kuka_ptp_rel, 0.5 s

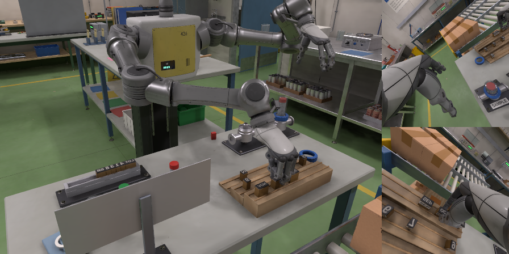R joints 74 32 -69 70 48 -66 61, 848 -119 77, 0 0 -100, 100 -5 0, 5, tips 16 34 134, 17 65 135, 7 47 80, -11 43 71. L joints 51 68 -22 128 65 -99 57, 598 312 272, 0 0 -100, -100 0 0, 104, tips 9 10 133, 25 -112 135, 7 -113 135, -11 -113 131. Torso joints 692. Base. Camera 1262 -680 548, -75 50 -44, 56 83 -1

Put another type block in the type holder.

R: PTP_REL {A1 2.71, A2 3.10, A3 2.77, A4 4.24, A5 2.75, A6 -4.94, A7 -1.19}
R: GRIP(0.0)
R: SET_thumb({thumb_x 1.0, thumb_y 6.8, thumb_z -1.9})
R: SET_index({index_x 1.5, index_y -6.5, index_z -2.3})
R: SET_middle({middle_x 0.4, middle_y -0.1, middle_z -5.7})
R: SET_ring({ring_x 0.3, ring_y 0.1, ring_z -4.8})
L: PTP_REL {A1 0.02, A2 0.01, A3 0.01, A4 0.07, A5 0.02, A6 -0.04, A7 0.05}
